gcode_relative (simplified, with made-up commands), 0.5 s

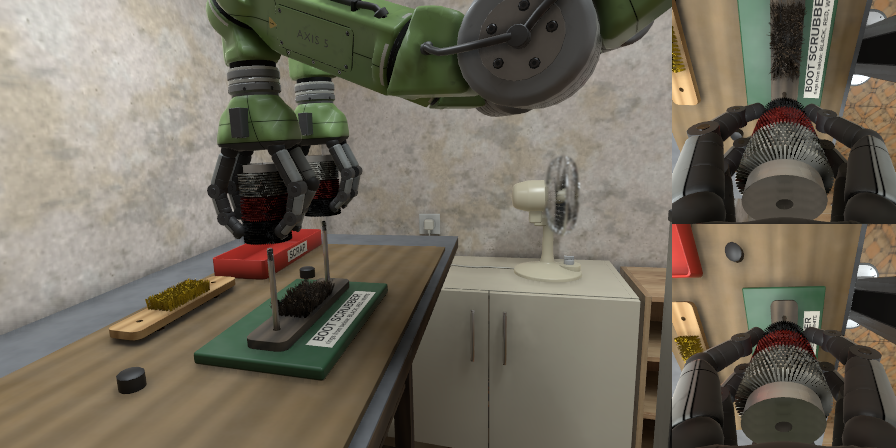R 419 -54 172, 0 0 -100, -100 -1 0, 40, tips 20 -28 146, 18 28 146, -18 27 146, -18 -28 145. L 419 126 172, 0 0 -100, -100 -1 0, 40, tips 19 28 145, 18 -28 145, -18 -28 146, -18 28 146. Base. Camera 151 604 267, 34 -92 -18, -94 -34 -6

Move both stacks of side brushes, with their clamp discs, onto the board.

T1 G91 G1 X-0.1 Y-0.2 Z2.1 A0.0 B0.0 C0.0 S25.8
T2 G91 G1 X-0.7 Y0.5 Z1.9 A0.0 B0.0 C0.0 S24.8
